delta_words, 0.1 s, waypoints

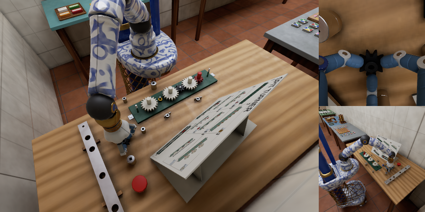R -168 574 226, 0 100 0, 96 0 -28, 30, tips 0 -23 132, 20 12 132, -20 12 132. Base. Camera 1423, -4 82 57, 100 5 0

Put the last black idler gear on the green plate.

R right 0 tipaway 0 close 10t500505500i496497500m504498500 B500500500
